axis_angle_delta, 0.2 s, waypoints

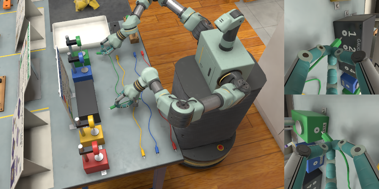R 613 -327 70, 73 -5 -69, -62 37 -69, 0, tips 0 -5 144, 7 2 146, -7 2 146. L 601 72 83, 73 4 -68, 62 37 69, 0, tips 0 5 145, 7 -3 146, -7 -3 146. Base. Camera 649 810 1216, -13 -55 -82, -97 24 0

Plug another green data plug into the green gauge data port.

right position: 0.9 -0.6 -0.8; rotation: 0.15 -0.19 0.97 11.1; gripper: 3.6; thumb: 0.0 2.2 -1.6; index: -3.3 -1.8 -3.2; middle: 3.3 -1.8 -3.2
left position: 1.4 -3.5 -1.3; rotation: -0.12 -0.16 -0.98 11.5; gripper: 2.4; thumb: 0.0 -2.0 -1.3; index: -2.7 1.5 -2.3; middle: 2.8 1.5 -2.2
